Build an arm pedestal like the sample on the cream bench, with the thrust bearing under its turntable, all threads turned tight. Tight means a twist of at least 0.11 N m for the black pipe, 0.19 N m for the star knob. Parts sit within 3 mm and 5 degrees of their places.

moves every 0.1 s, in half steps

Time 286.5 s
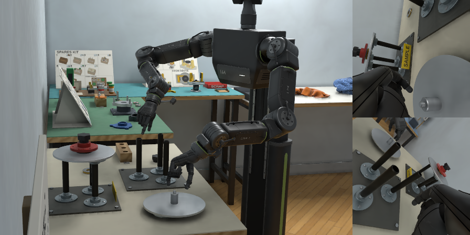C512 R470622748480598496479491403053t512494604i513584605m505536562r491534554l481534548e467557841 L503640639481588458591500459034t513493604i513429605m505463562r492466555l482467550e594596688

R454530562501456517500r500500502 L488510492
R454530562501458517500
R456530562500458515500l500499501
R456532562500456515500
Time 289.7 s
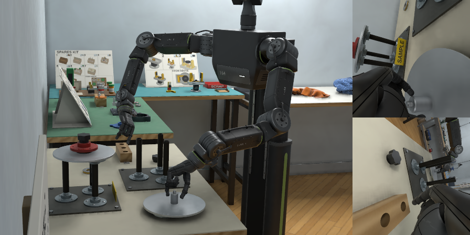C512 R444640781463588472560500420054t512494604i513585605m505536562r491534555l482533550e468542850 L501647638482589457592500461022t513485604i513437605m505463563r492466555l482467550e589597689

L503514501t500496500i500505500
Lt499496500i499505500
Li499505500
Lt500496500i500506500
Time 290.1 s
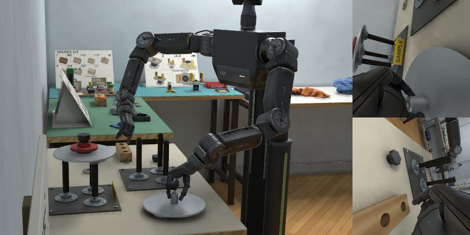C512 R444640781463588472560500420054t512494604i513585605m505536562r491534555l482533550e468542850 L501649638482588457592500461015t512481604i512443606m505463562r492466555l482467550e589598690

Lt500496500i500506500
Lt500496500i500501499
Lt500496500
Lt501494498i502511497
L502498499t502480493i504525491m500500498r500500498l500500498
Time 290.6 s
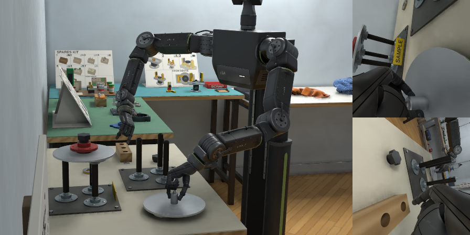C512 R444640781463588472560500420054t512494604i513585605m505536562r491534555l482533550e468542850 L501649638482588457592500461011t513477604i513444605m505463563r492466555l482467550e589598690

L502494499t504468486i507535483m500500497
L504492500t504466483i505537479r500500497l501500498
L504490500t504465483m500500497l501500498
L504488498t506465482i505534480r500500498
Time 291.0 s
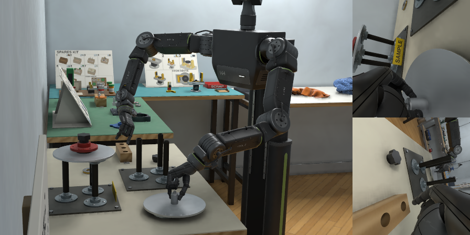C512 R444640781463588472560500420054t512494604i513585605m505536562r491534555l482533550e468542850 L502649638482589457592500461009t511477604i514447605m505463559r492466552l483467547e589598690

L502486499m500500497r500500498l500500498
Lt507465482r500500498l500500498
hold
Lm500500498r500500498l500499498
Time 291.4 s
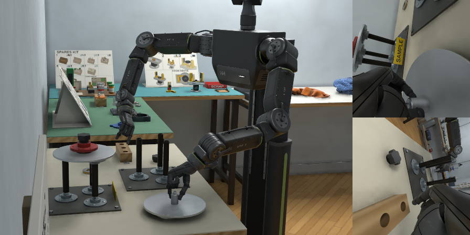C512 R444640781463588472560500420054t512494604i513585605m505536562r491534555l482533550e468542850 L502648638482589457592500461008t515476604i514447605m505463556r492467550l482467545e589597689

hold
hold
L502474504t501466482m500500498r500499499l500499499
L502456506498502501500
